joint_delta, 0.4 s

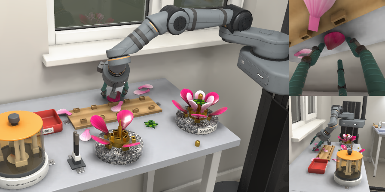R joints 39 -51 78 49 -64 87 69, 637 -184 31, -10 -63 -77, 88 31 -36, 74. Torso joints 821. Base. Camera 950 1155 746, -28 -84 -47, -96 28 7

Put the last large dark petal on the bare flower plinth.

R502500503499500495500500
